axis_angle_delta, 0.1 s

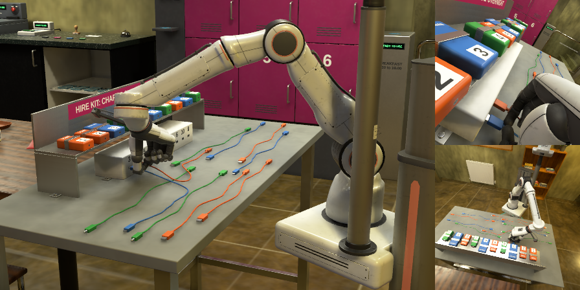R 576 318 842, 21 -2 -98, 40 -91 11, 0, tips 23 57 155, 26 76 158, 9 62 105, -14 57 94, -30 55 84. Base. Camera -793 1290 1401, 71 -65 -28, -68 -73 0

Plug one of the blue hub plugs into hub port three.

position: 0.6 0.3 0.2; rotation: 0.12 -0.49 0.86 0.4; thumb: 0.4 2.1 -1.3; index: 0.5 -2.4 -1.6; middle: 0.0 0.0 -0.4; ring: 0.0 0.0 -0.4; little: 0.1 0.0 -0.4
base: 0.0 0.0 0.0
